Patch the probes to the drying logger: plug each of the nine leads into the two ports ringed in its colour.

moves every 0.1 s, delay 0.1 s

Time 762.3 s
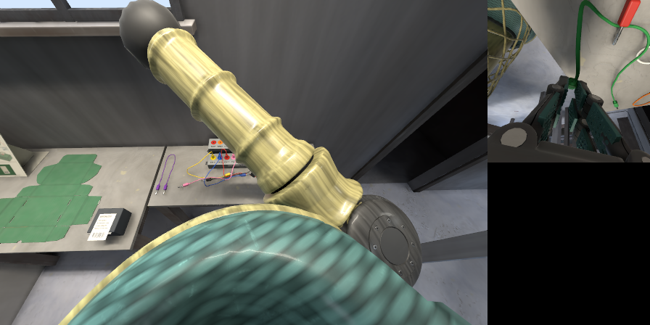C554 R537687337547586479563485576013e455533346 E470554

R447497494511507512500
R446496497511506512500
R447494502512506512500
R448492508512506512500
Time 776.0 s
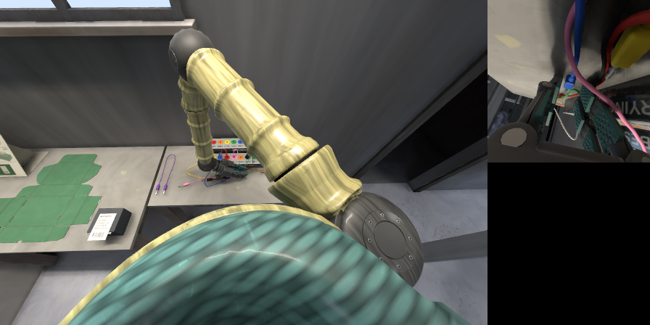C554 R498704373578561515481500598030e467548364 E470554

R499502500
hold
hold
R501501498
R501500497
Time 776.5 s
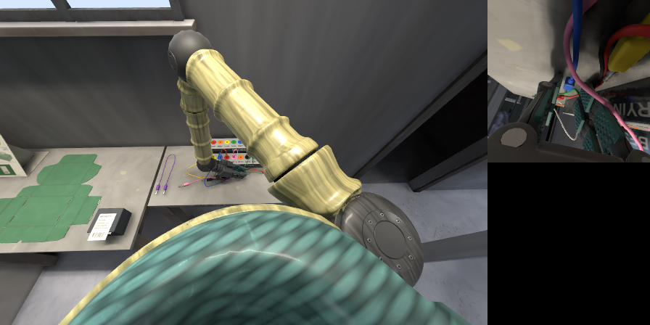C554 R497704373578561515481500598030e467548363 E470554

R501500497
hold
hold
R500500499500500500470
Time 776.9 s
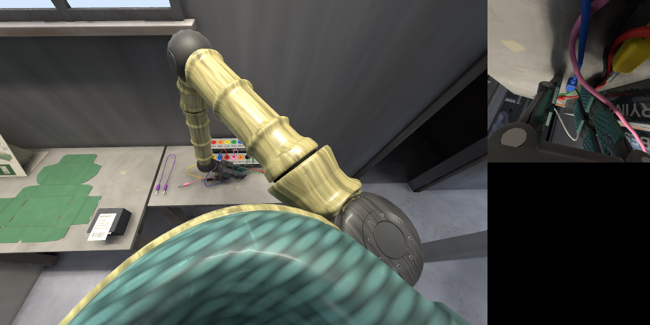C554 R497704372578561515481500598030e466548363 E470554

hold
R500500500
hold
R502499499
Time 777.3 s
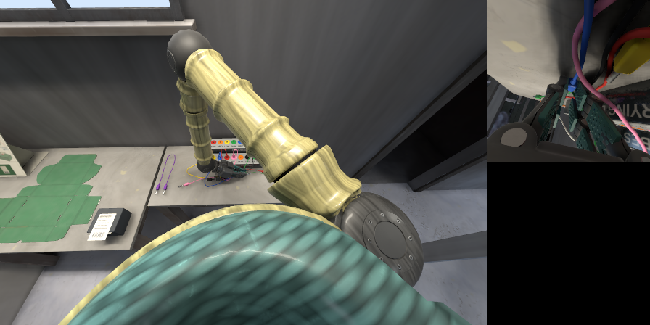C554 R497704372578561515481500598013e466548363 E470554

R512493492501501502500
R523487486502503506500
R530486481504505510500e513470501
R532486479505507514500
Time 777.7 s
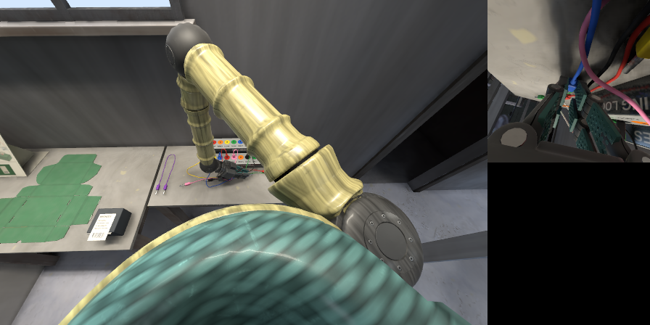C554 R502701369575564514483498598013e468543362 E470554

R530482480505508516500
R523475483504509516500
R511468490504509516500e522451491
R500464499505509516500e527448489
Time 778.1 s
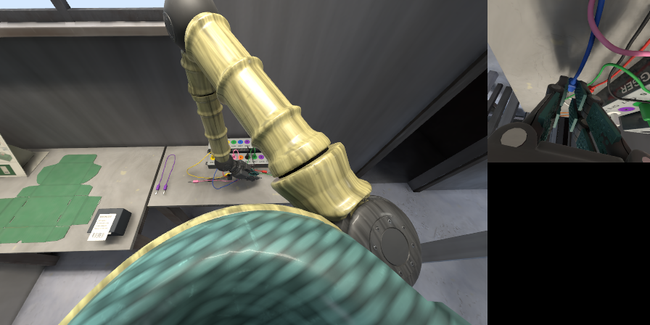C554 R514693361560579512496488599013e473527360 E470554

R492464506505509515500e530449489
R488466511505508515500e532453489
R487471515505508516500
R486473520505508516500
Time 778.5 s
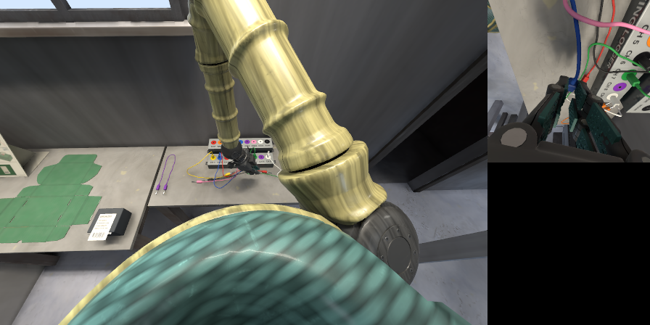C554 R512678363542590512512481597013e485506355 E470554

R486476523505508516500
R485479525506508516500
R486482527506508516500
R487484529505508516500
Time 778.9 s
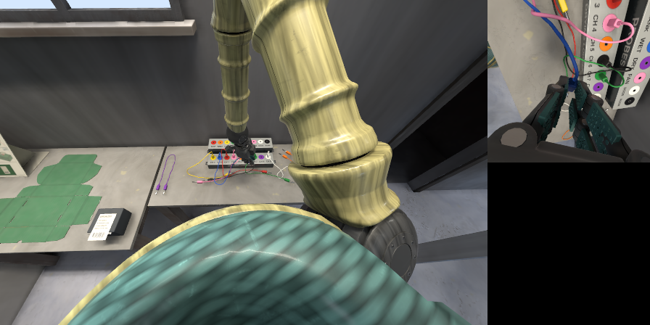C554 R506668372521596516529478593013e500492352 E470554

R489487531505508516500e575496519
R491490531505508515500e579504521
R491493532505508515500e585513523
R493495531505507514500e585521521
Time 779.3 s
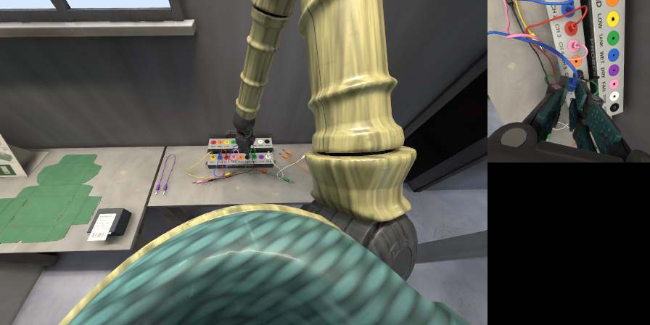C554 R501662385501598522546480587013e529489359 E470554

R496497532506507514500e584528519
R498499532506507514500
R498501532505507515500
R499504532505507515500
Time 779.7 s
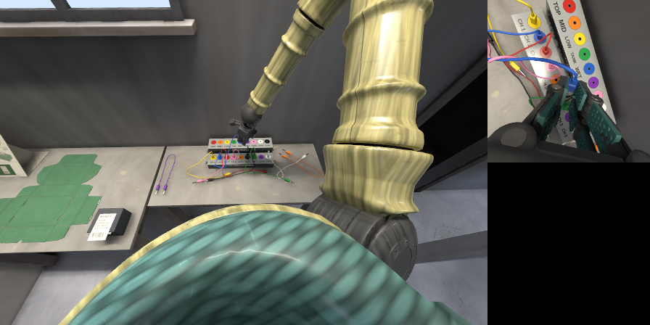C554 R499661399484594530558485580013e562500366 E470554

R500508531505507514500
R500515528505507514500
R500520525506507514500
R500524518505506513500
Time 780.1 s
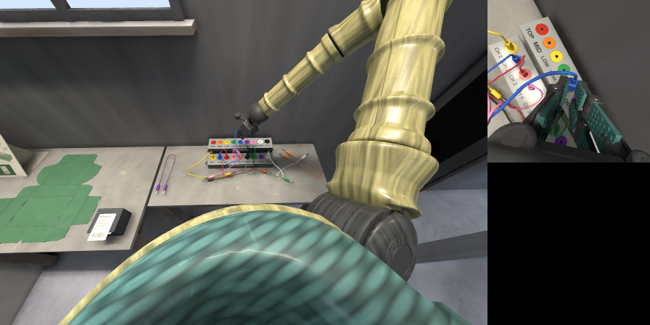C554 R498664412469587538569493572013e592522371 E470554

R501525510504505510500e537561501
R501520504503503507500e522543500
R499510500e512522499
hold
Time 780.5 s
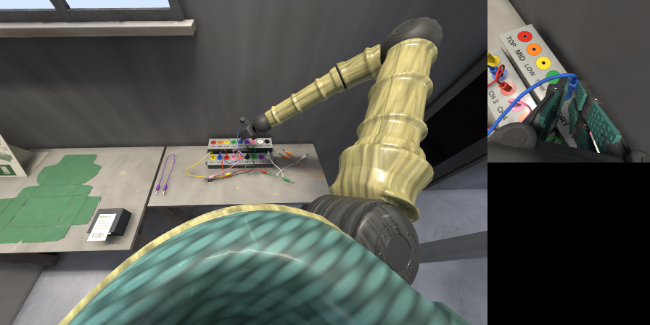C554 R498674418459579546575500566013e608547371 E470554

hold
hold
R500500500
hold
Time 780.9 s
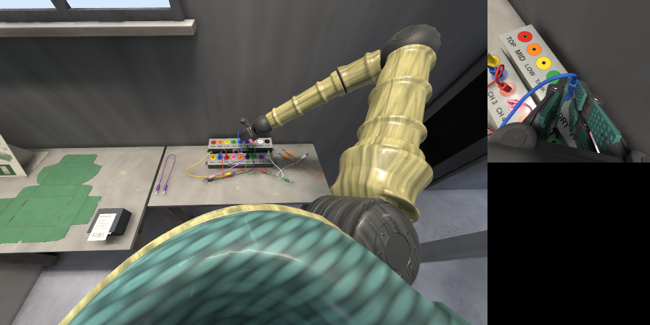C554 R499675418459578546575500567013e609548371 E470554

hold
hold
hold
R499505499499500500500
R499510499497500501500e500510502
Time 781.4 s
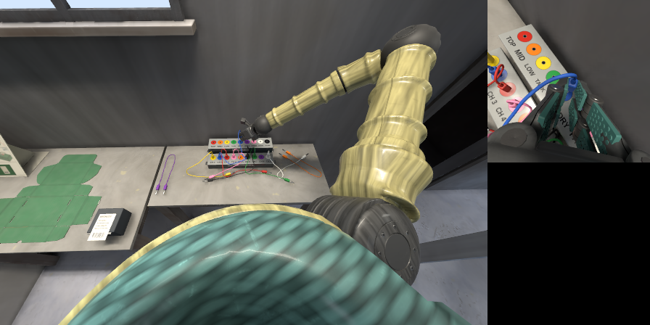C554 R499675418459579546575500567013e609548371 E470554

R499512500e504516501
R500511500e506516500
R500507500
hold
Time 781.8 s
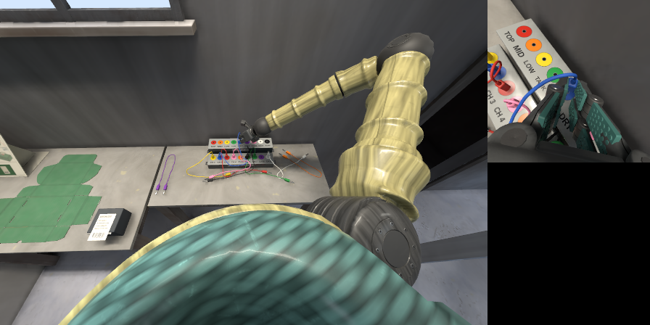C554 R498680418458579544575503567013e610553372 E470554

hold
R500499499
hold
hold
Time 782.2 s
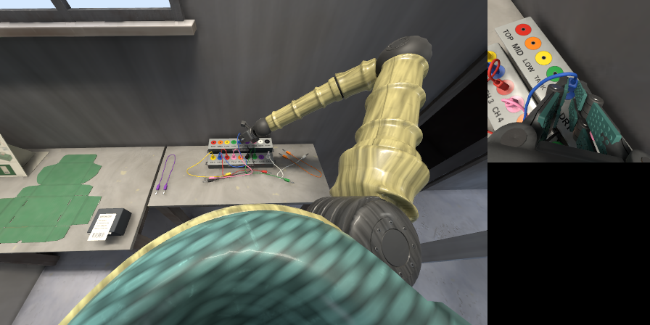C554 R499680418458579544575503567013e611554372 E470554

hold
hold
hold
R499500498495500495500
R499500498490500490500
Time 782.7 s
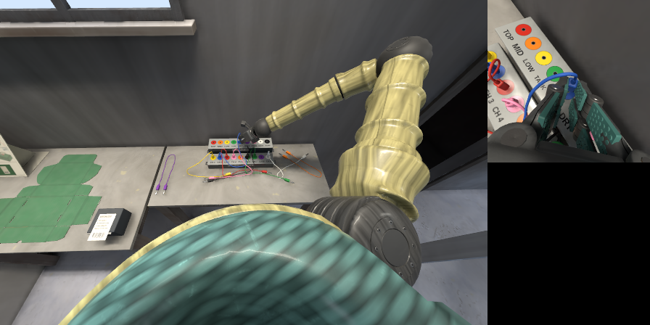C554 R499680418458579544575503567013e611554372 E470554

R498499499488500488500e439444515
R498499498487500488500e435446511
R499500498488500489500e434452508
R500500499490499490500e434459505
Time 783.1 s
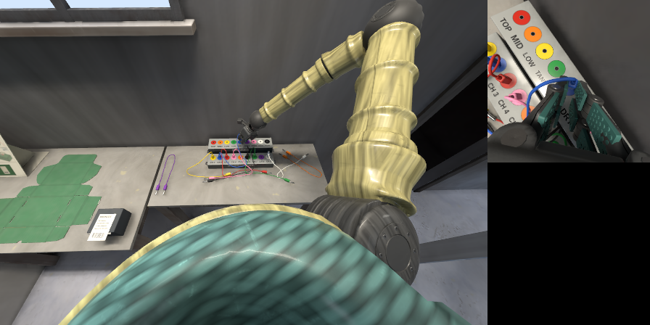C554 R498680418470590531575502566014e590535377 E470554

R500502500492499492500
R500509500
R500514499498501498500
R501518498
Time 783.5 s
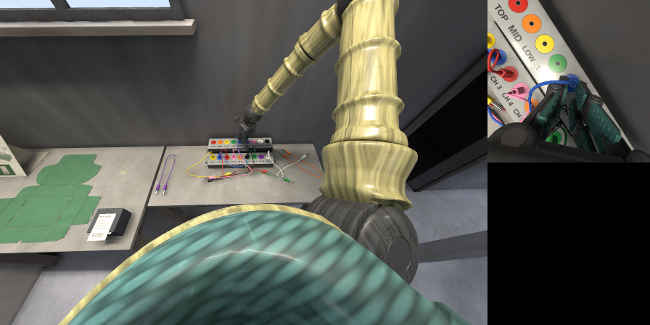C554 R498681418479595521574502567013e569523379 E470554

R501521499
R500516499
hold
hold
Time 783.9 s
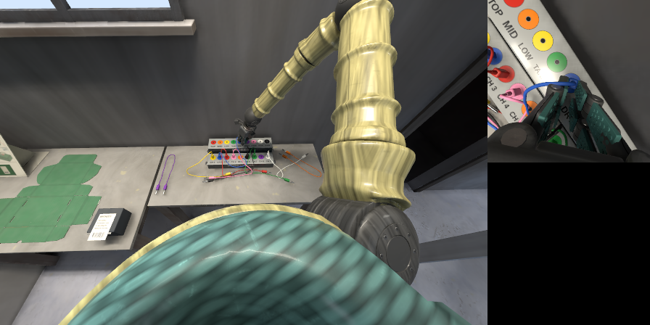C554 R498684419478595522575502566013e570527381 E470554

R500506499
R500501499498500498510
R500500499
hold
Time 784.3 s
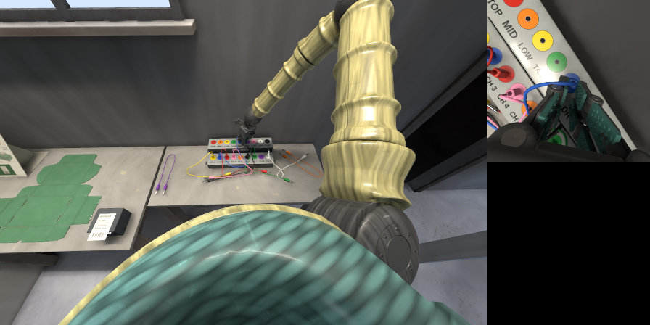C554 R498684418479595521575502566015e569526380 E470554

hold
R501499497
R506497491
R512492485
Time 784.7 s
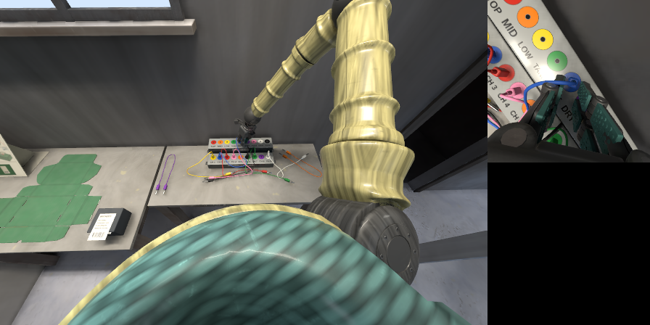C554 R499684418480596520575502566023e568525380 E470554

R513479485
R509467489
R506462491
R506464492500499499540
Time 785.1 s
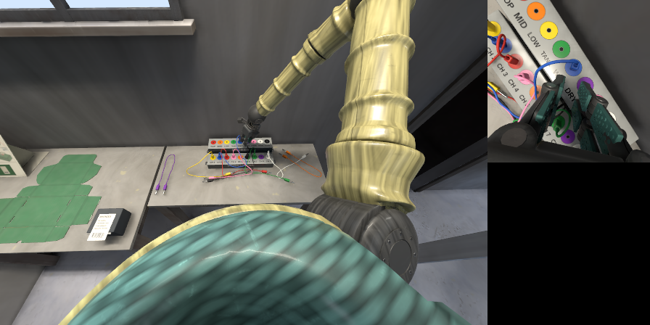C554 R503676412479596520575502566023e575518375 E470554

R512473494499496496540
R519482496499492491540
R526489498499489488540e500486491
R530494498499488486521e505491493
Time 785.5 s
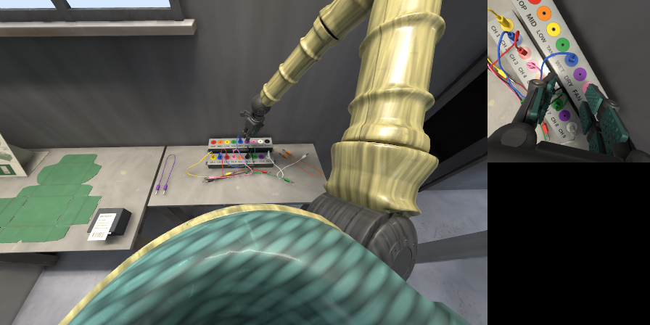C554 R509663410484597519571498571059e575506368 E470554

R533496498500488485500e501492495
R533498499500488485500
R532499499500488485500
R532501499500487485500
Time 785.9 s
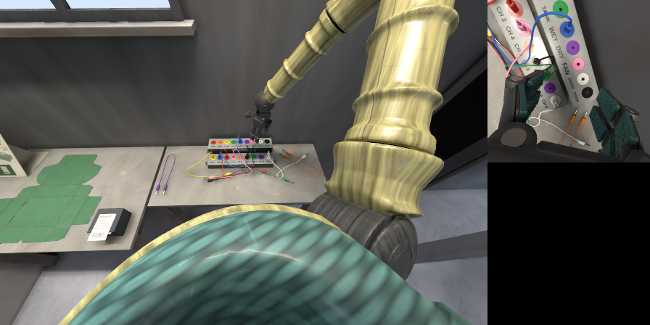C554 R523662409501599517555485582080e576502365 E470554

R532502499500487485500e485494499
R532503499500488485500e483496501
R532504499500488485500
R530504499500488485500
